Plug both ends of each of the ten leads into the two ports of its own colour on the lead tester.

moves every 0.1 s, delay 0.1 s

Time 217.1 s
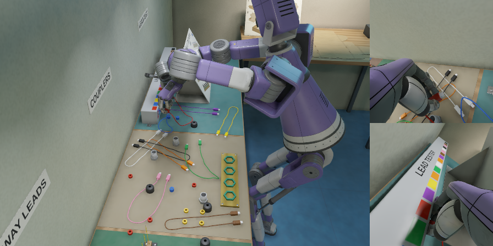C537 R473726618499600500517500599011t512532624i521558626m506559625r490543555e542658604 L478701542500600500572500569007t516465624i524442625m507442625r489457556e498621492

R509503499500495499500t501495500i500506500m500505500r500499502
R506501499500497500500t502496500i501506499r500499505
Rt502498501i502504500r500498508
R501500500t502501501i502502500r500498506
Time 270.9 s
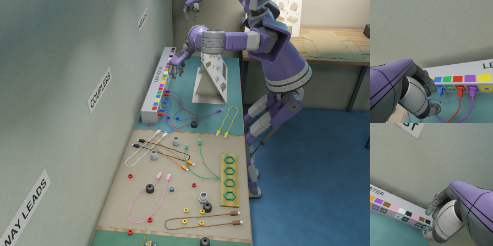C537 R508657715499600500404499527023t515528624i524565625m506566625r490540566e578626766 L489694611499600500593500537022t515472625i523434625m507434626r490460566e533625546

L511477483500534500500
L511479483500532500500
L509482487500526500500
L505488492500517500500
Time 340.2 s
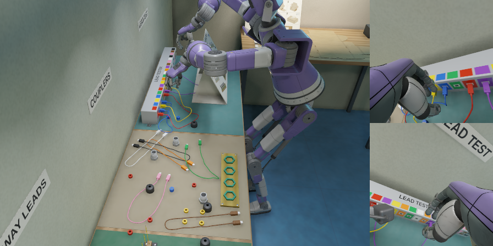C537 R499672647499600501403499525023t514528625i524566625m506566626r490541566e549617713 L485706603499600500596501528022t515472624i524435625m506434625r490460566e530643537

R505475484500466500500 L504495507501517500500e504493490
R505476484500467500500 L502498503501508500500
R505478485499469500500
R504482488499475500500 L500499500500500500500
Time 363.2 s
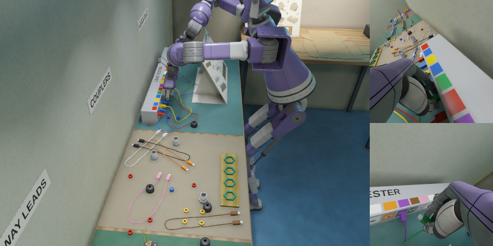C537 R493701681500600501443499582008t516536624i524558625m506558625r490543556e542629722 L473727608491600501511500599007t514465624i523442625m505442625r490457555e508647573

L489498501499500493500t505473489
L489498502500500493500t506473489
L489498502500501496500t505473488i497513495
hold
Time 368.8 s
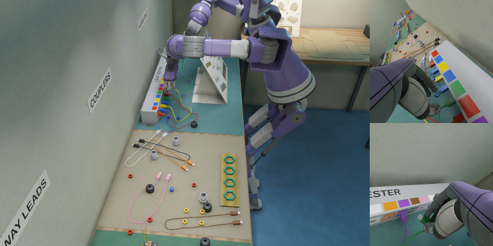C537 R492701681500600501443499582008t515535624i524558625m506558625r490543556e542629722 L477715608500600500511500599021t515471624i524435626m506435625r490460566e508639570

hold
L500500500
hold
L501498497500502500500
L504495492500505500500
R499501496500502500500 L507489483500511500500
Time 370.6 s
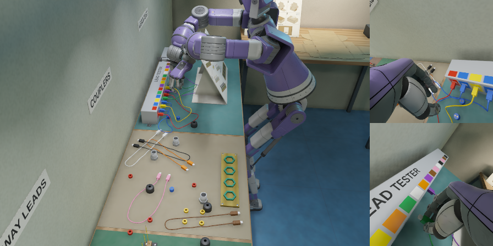C537 R483724654501600501503499600008t515535624i524558625m506558625r490543556e520648684 L489696579499600499572501570020t515471624i524436626m506436625r490460566e525622528

R497508500500500500500
R497503500
hold
hold
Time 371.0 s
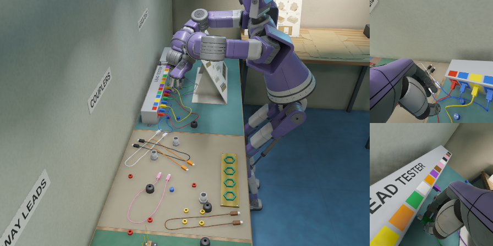C537 R482727654501600501503499600008t515535624i524558625m506558625r490543556e520650684 L489696579499600499572501570020t515471624i524436626m506436625r490460566e525622528

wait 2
L500500499
hold
L500500499
hold
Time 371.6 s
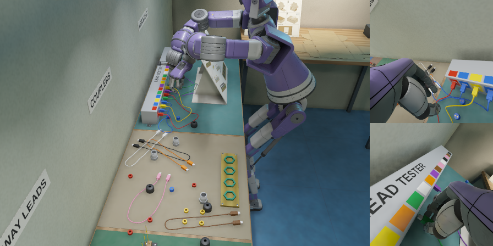C537 R482727654501600501503499600008t515535624i524558625m506558625r490543556e520650684 L489696578499600499572501570020t515471624i524436626m506436625r490460566e525622528

hold
R499499500500501500500
R497499500499502500500
R495499500499503501500
R494500500e499497496
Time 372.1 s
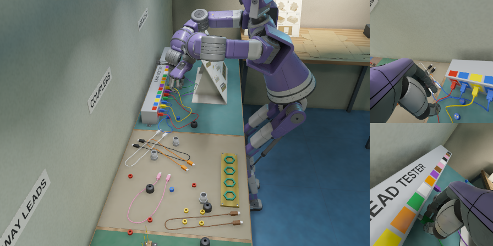C537 R481726654500600500506500600008t515535624i524558625m506558625r490543556e520650683 L489696578499600499572501570020t515471624i524436626m506436625r490460566e525622528

R494501500500501504500
R495501500501501508500
R497502501501500509500
R497501500500500508500
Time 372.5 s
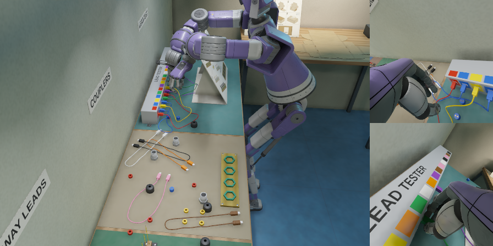C537 R479727654492600501507499600008t515535624i524558625m506558625r490543556e520649683 L489696578499600499572501570020t515471624i524436626m506436625r490460566e525622528

R497501500500500505500
R497500500
hold
hold
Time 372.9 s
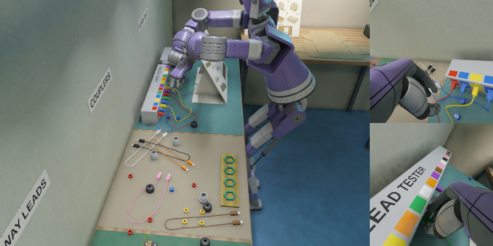C537 R479727654488599501507500600008t514535624i524558625m506558625r490543556e520649684 L489696578499600499572501570020t515471624i524436626m506436625r490460566e525622528

R495499500500500499500t504524491i497487495m500488494
R493499500500500497500t504526490i497486494m499487494
R491498501499500495500
R489498501499500493500t505526489
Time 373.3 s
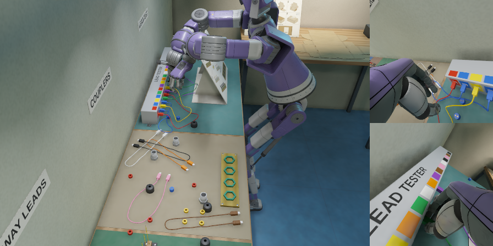C537 R478727654493600501507500600007t513536624i522558625m505558625r490543556e520649683 L489696578499600499572501570020t515471624i524436626m506436625r490460566e525622528

R489498501499500494500
R490499500499500496500
R491499501t506527488i499488495m501486493
R491499501500499500500 L498501500
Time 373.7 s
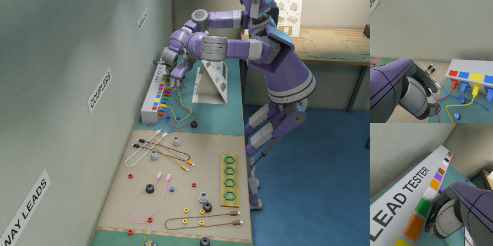C537 R477727654500600500508500600007t512536624i522558625m505558625r490543556e520650681 L490696578499600499572502570020t515471624i524436626m506436625r490460566e525622528

hold
hold
R493499501t503514495i500494498m499493497
R495499500t500499500i500499500m499500500
R498500500i500501500m500501500
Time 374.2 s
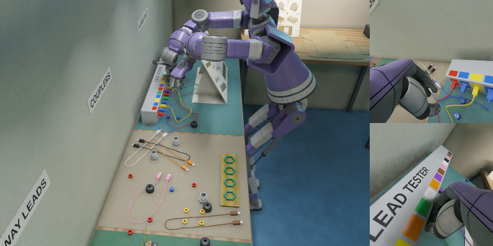C537 R477727654500600500508500600008t512535624i521558625m507558625r490543556e520650681 L490696578499600499572502570020t515471624i524436626m506436625r490460566e525622528

R501500500t500499500i500502500m500502500
R506501500500500499500t500499500i500502500m500502500
R509502499500502499500t500498500i500503500m500503500
R509502499500503499500t500496500i500504500m500503500
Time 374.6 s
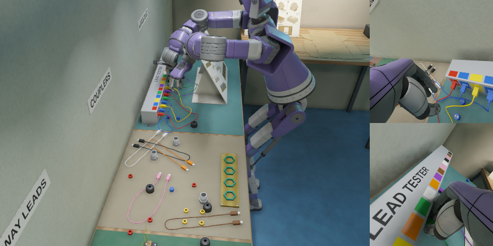C537 R478727654499600500508500600013t512533624i521561625m507561626r490543556e520650682 L489696578499600499572501570020t515471624i524436626m506436625r490460566e525622528

R506501499i501503500m500503500r500499501
Rt502498500i502501500r500499505
R501501500t502499500i502500500r500497507
Rr500498507
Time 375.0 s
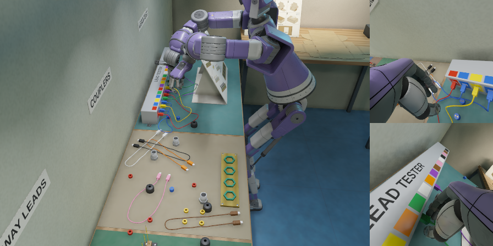C537 R481727654500600500510500599019t513530624i522564625m507564626r490542559e520651682 L489696578499600499572501570020t515471624i524436626m506436625r490460566e525622528

Ri501501500r500499505
Rt501500500r500500503
R498500501m499500499
R497500501
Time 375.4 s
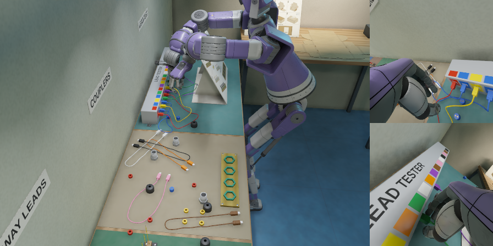C537 R481727654500600500510500599020t515530624i524564625m507564626r490540565e520651682 L489696578499600499572501570020t515471624i524436626m506436625r490460566e525622528

Rm499500500
hold
hold
Rt504508501i498495500m498491497
hold
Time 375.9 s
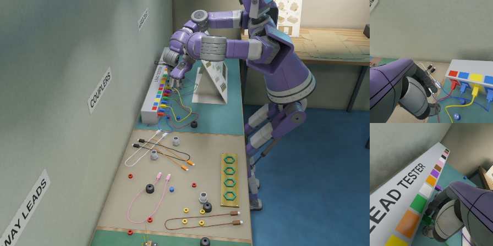C537 R480727654500600500510500599017t516531624i523564625m505563625r490540565e520651682 L489696578499600499572501570020t515471624i524436626m506436625r490460566e525622528

Ri498495500m499491497
Ri499495500m500492498
Rt502505499i499495500m500492497
Rt503508497i499495499
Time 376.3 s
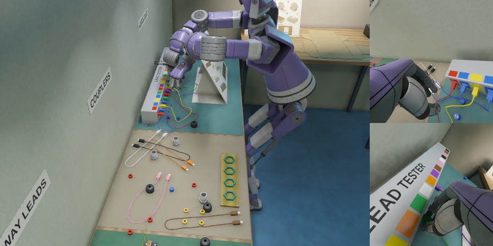C537 R480727654500600500510500599007t518534626i521559626m504553623r490540565e520651682 L489696578499600499572501570020t515471624i524436626m506436625r490460566e525622528

Rt502508497i499495499
Ri499495499
Rt502512496m501496498
Rt502515495i500494499
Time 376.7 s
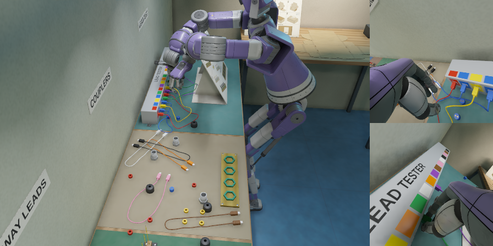C537 R480727654500600500510500599006t519534625i520558626m504552622r490540565e520651682 L489696578499600499572501570020t515471624i524436626m506436625r490460566e525622528

hold
R500500500500501500500
hold
Rt500505500i500498499
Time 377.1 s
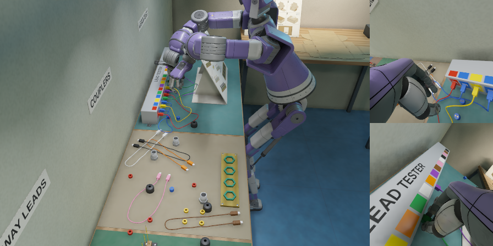C537 R480727654500600500511500599005t519535625i521558627m505552622r490540565e520651682 L489696578499600499572501570020t515471624i524436626m506436625r490460566e525622528

R499500501t500507500
R497500501t500510499
R495500501t500513497
R493499501t501515494
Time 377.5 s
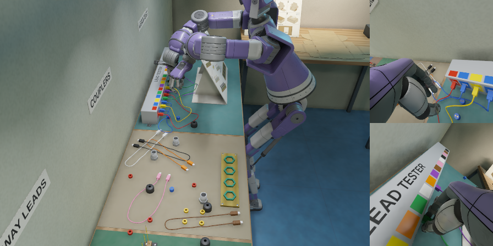C537 R479727654500600500511500599006t517535626i521559627m504553622r490540565e520651682 L489696578499600499572501570020t515471624i524436626m506436625r490460566e525622528

R491499501t502512495i500498499
R489499501
R488499502t504503499m500494496
R486498503t507504499m501490494e499496494
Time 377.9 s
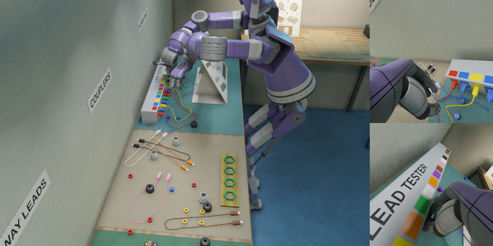C537 R478727654502600500511500599006t516535625i521560626m504553623r490540565e520652680 L490696578499600499572502570020t515471624i524436626m506436625r490460566e525622528

R486498503t509506499i500498499
R486498502t509509498m501494497
R485498502t507512497
Rt503514495
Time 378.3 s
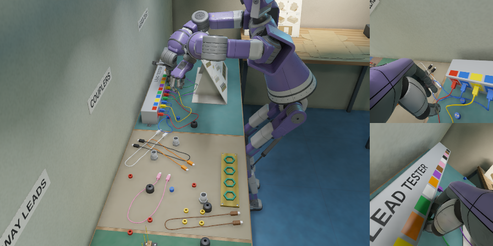C537 R478727654502600500511500599006t523535625i521560626m504553623r490540565e519651679 L490695578498600499572502570020t515471624i524436626m506436625r490460566e525622528

hold
hold
R488498504t492497499i502499499m503505502
R490498503t490491499i502504499m504512503
R495498503t490490499i503504499m504514503
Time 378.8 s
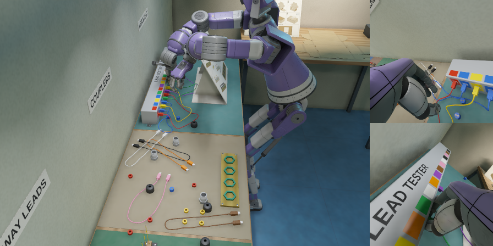C537 R478727654502600500511500599007t520535624i522561626m504555623r490540565e519651679 L490696578498600499572502570020t515471624i524436626m506436625r490460566e525622528

R499497503t495493500i502504499m504515503
R503491503t501499500m504513502
R508484500i500501500m502504500
R510476498m499496499
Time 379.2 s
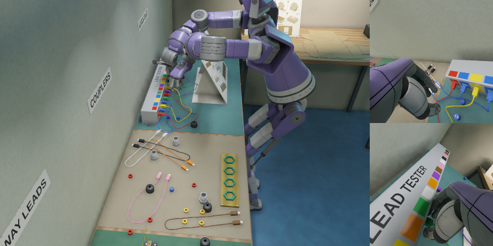C537 R479725654500600500511500599025t513528624i525565625m508570626r490540565e520648682 L489696578499600499572501570020t515471624i524436626m506436625r490460566e525622528

R509475499i499499501
R506480499m498495500
R503487500
R501493500
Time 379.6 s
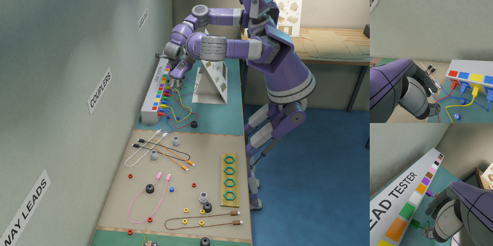C537 R482716654500600500511500599021t514529624i524565626m507565625r490540565e520644685 L489696578499600499572501570020t515471624i524436626m506436625r490460566e525622528

hold
hold
hold
R499499492500495500500t501499501i500501500m500502500 L498493500500505500500t500501500i500499500m500499500
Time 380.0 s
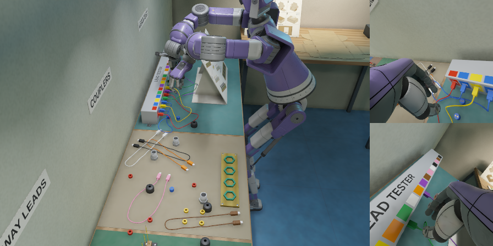C537 R482715654500600500511500599020t514529624i524565626m506564626r490540565e520643685 L489696578499600499572501570020t515471624i524436626m506436625r490460566e525622528

R497498483500488500500e497495488 L496484501500510500500
R494495469500479500500e496490479 L493471501500518500500
R491494460500473500500 L492461501500525500500m500499500
R490492453500469500500 L490453502500530500500e526496474
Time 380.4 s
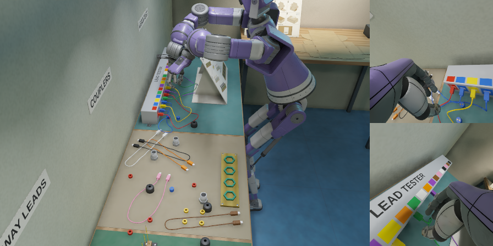C537 R479713643500600500485500599023t515528625i524565626m506566626r490540565e519640678 L487685579499600500586501551022t515472624i524435626m506435625r490460566e531619522

R490493452500467500500 L489452502500531500500
R490493452500467500500 L488452502500531500500e521505479
R489493451500466500500 L488450502500531500500e517506483
R490493451500467501500e500509483 L489452501500531500500e514502489
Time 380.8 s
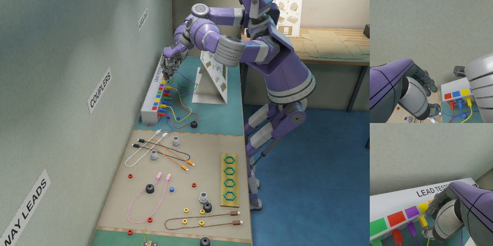C537 R475710623501600501441500581023t515528625i524566626m506566626r490540565e518638667 L482665580499600500600501510023t515472624i524435626m506434625r490460566e540620513

R489493452500467501500e499521489 L489451501500531500500e508500493
R490494453499467500500e500525490 L489453502500531500500e502501498
R489493452499466500500e501524488 L489455502500530500500
R489493452499467501500e502524486 L492466502500523501500
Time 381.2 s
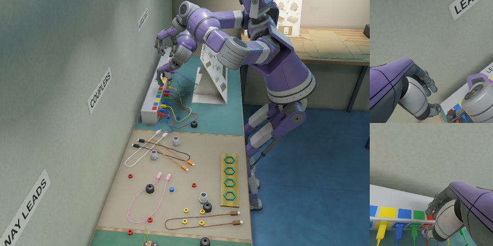C537 R471707603500600501411500545023t515528625i524566626m506566626r490540565e518647662 L477646581499600501594501467023t515472624i524435626m506434625r490460566e541619512

R490494456500470501500e503518485 L495478501500514501500
R492495465500476501500 L498489501500507500500
R495497478499484501500
R497499489499492500500
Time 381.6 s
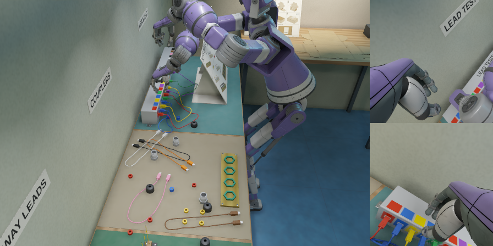C537 R468705588499600501401499512023t515528625i524566626m506566626r490540565e519651656 L476640581499600501589501455023t515472624i524435626m506434625r490460566e541618513

hold
hold
hold
B500501501
B500505505
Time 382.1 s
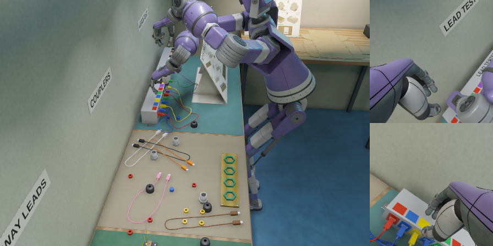C537 R467705587499600501400499510023t515528625i524566626m506566626r490540565e519651656 L476640581499600501589501455023t515472624i524435626m506434625r490460566e541618513

B501511510
B501517516
B501522521
B501527526
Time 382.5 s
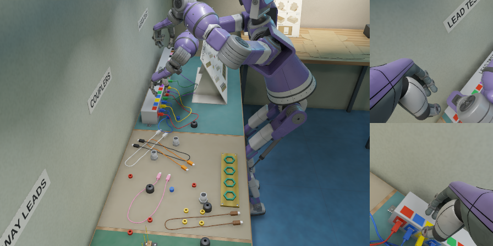C537 R467705578499600501400499506023t515528625i524566626m506566626r490540565e517651646 L477640572499600501591501458023t515472624i524435626m506434625r490460566e544618505

B501531530
B501533533
B501536535
B502538537
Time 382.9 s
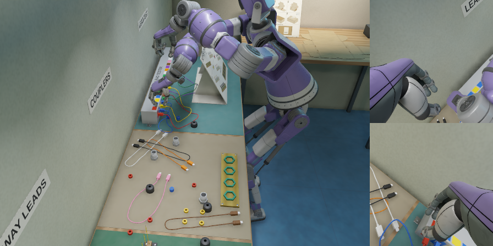C537 R470705553499600501400499498023t515528625i524566626m506566626r490540565e513651624 L480640548499600501594501466023t515472624i524435626m506434625r490460566e553618486

B502539538
B501538538
B501537536
B501535533
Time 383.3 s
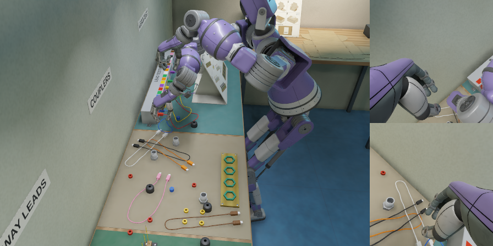C537 R476705523499600501401499487023t515528625i524566626m506566626r490540565e511651598 L486640519499600501597501476023t515472624i524435626m506434625r490460566e566618465

B501532531
B501527527
B501523523
L500499502499500500500 B501519519
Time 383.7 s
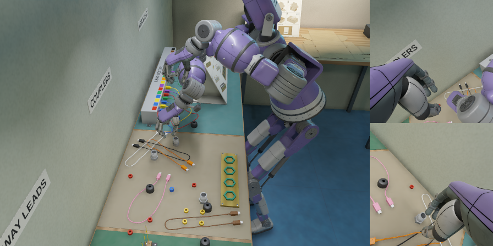C537 R483705499499600501402499479023t515528625i524566626m506566626r490540565e511651579 L493640496499600501599501485023t515472624i524435626m506434625r490460566e577618450

B501513513
B501508508
hold
hold
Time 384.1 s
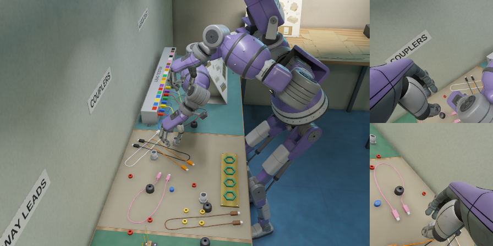C537 R486705490499600501403499475023t515528625i524566626m506566626r490540565e512651572 L497640487499600500599501488023t515472624i524435626m506434625r490460566e580618446

hold
L500500500
hold
hold
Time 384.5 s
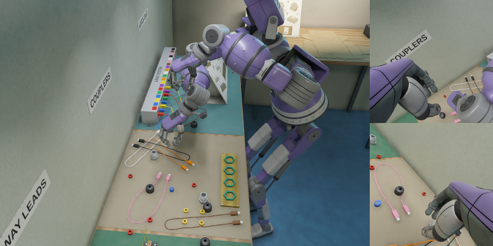C537 R486705491499600500403499475023t515528625i524566626m506566626r490540565e512651573 L496640488499600500599501488023t515472624i524435626m506434625r490460566e580618446

hold
hold
R504504501500495500500
R509509502500490500500
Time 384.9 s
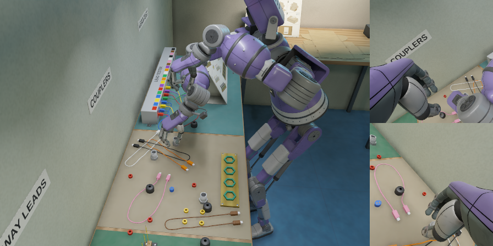C537 R486705491499600500404499473023t515528625i524566626m506566626r490540565e511651573 L496640488499600500599501488023t515472624i524435626m506434625r490460566e580618446

R517517505500481500500e493518520
R523522507500474500500e492523526
R527526508500470500500e492520528
R527527507500469500500e493514525
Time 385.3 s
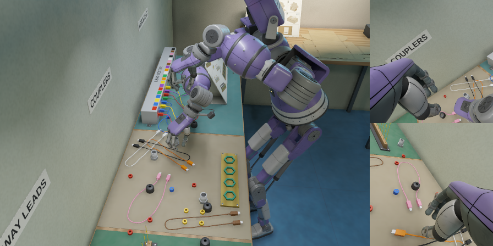C537 R495714493498600500418499443023t515528625i524566626m506566626r490540565e508658583 L496640488499600500599501488023t515472624i524435626m506434625r490460566e580618446

R524531506500473500500e496515520
R519532505500479500500e499515514
R510526503500488499500
R504517501
